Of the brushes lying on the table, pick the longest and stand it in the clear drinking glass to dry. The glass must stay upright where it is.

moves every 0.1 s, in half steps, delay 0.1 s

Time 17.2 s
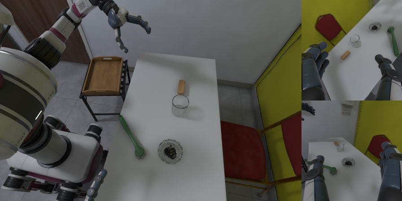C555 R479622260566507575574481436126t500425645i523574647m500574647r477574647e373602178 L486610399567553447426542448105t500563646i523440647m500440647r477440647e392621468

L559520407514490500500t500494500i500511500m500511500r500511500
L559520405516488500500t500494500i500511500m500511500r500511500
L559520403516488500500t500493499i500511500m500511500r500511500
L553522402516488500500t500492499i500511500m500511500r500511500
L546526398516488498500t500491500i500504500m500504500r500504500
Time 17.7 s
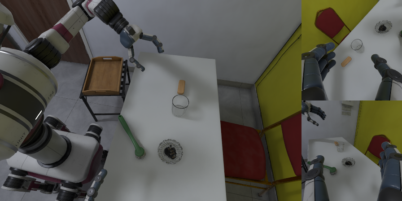C555 R479622260566507575574481436126t500425645i523574647m500574647r477574647e373602178 L502616375570560462430549448078t500553645i523457647m500457647r477457647e422604462

L534530396516486500500t500490500i500505500m500505500r500505500
L519534394518486499500t500490500i500504500m500504500r500504500
L501540395520486499500t500490500
L483544395520486499500t500498500i500503500m500503500r500503500e610460379
L468546402518484499500t500487498i500509499m500509499r500509499e598468369
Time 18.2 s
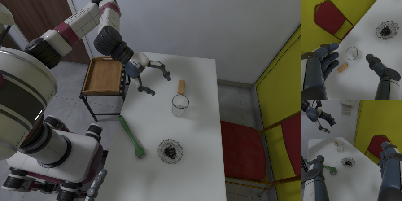C555 R479622260566507575574481436126t500425645i523574647m500574647r477574647e373602178 L505625348574565481436557449061t500541645i523463647m500463647r477463647e454591438

L456550407518486499500t500497499i500502499m500502499r500502499e583470359
L447552413520486501500t500487498i500505499m500505499r500505499e571476350
L440556420520486501500t500502500i500496500m500496500r500496500e558488344
L439562426520486501500e542492340
L437566430520486501500t500505501e521478335
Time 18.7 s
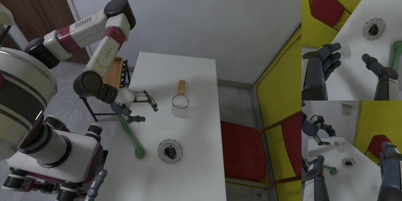C555 R479622260566507575574481436126t500425645i523574647m500574647r477574647e373602178 L492640326574567503443566451052t500535644i523465646m500465646r477465646e472586399

L435572441522484501500e498462331
L434576451522484501500e481464337
L437574469518486501500e469476357
L441570486517488504500e472496387
L451556499512492502500e476500419
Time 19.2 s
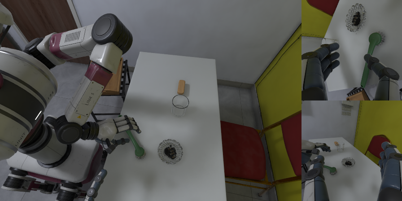C555 R479622260566507575574481436126t500425645i523574647m500574647r477574647e373602178 L476659315572564525449574457056t500538645i523464646m500464646r477464646e468580359

L462544505508494503500e482506444
L471532508506496501500
L477524507504496501500
L486514504502498502500
hold
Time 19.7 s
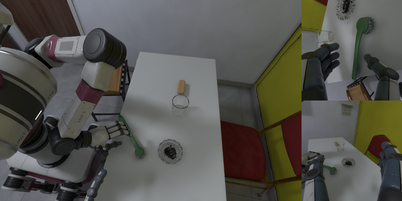C555 R479622260566507575574481436126t500425645i523574647m500574647r477574647e373602178 L468667317571563531450576459056t500538645i523464646m500464646r477464646e465582349

hold
L500502500t500499500i500501500m500501500r500501500
L507510503t500495500i500505500m500505500r500505500
L515518506
L521524509t500495500i500505500m500505500r500505500
L526528510t500495500i500505500m500505500r500505500
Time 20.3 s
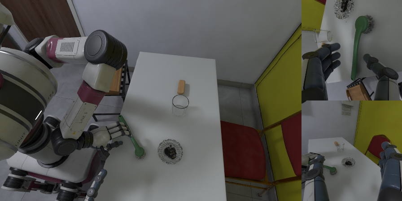C555 R479622260566507575574481436126t500425645i523574647m500574647r477574647e373602178 L470670318571563531450576459049t500535645i523468646m500468646r477468646e466584350

L526530510t500495500i500505500m500505500r500505500
L524528511t500495500i500504500m500504500r500504500
L517522508500500502500t500495500i500504500m500504500r500504500
L513518506t500495500i500504500m500504500r500504500
L508514501t500495500i500504500m500504500r500504500e507514505
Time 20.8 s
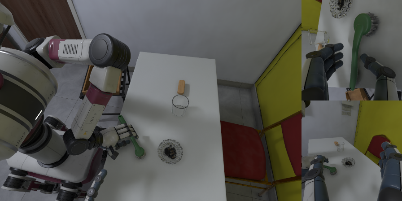C555 R479622260566507575574481436126t500425645i523574647m500574647r477574647e373602178 L476677320570564532449576459037t500528645i523474646m500474646r477474646e468587352

L504510499t500495500i500504500m500504500r500504500
L502506500t500495500i500504500m500504500r500504500
L500504500t500495500i500504500m500504500r500504500
L498504498t500495500i500504500m500504500r500504500
L498504498t500495500i500504500m500504500r500504500
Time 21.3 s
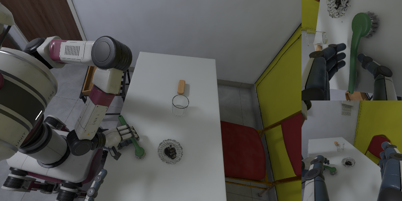C555 R479622260566507575574481436126t500425645i523574647m500574647r477574647e373602178 L477679320570564532449576459024t500521645i523480646m500480646r477480646e469589352

Lt500495500i500504500m500504500r500504500
Lt500495500i500504500m500504500r500504500
Lt500495500i500504500m500504500r500504500
Lt500495500i500504500m500504500r500504500
Lt500499500i500499500m500499500r500504500
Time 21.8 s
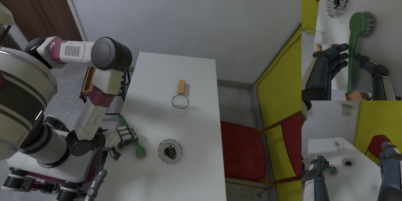C555 R479622260566507575574481436126t500425645i523574647m500574647r477574647e373602178 L477679320570564532449576459013t500515645i523485647m500485646r477485646e469589352

Lt500498499i500501500m500501500r500499500
Lt500495498i500503499m500503499r500501499
Lt500491496i500505498m500505498r500503498
Lt500489495i500506498m500506498r500505498
hold
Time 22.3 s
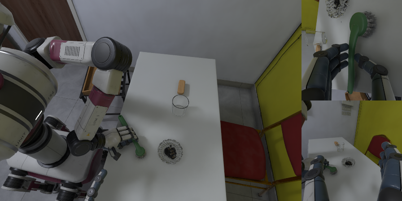C555 R479622260566507575574481436126t500425645i523574647m500574647r477574647e373603178 L477679320570564532449576459011t500514645i523485646m500485646r477486646e469589352

Lt500490496
Lt500491497m500506498r500505499
Li500506498
hold
hold
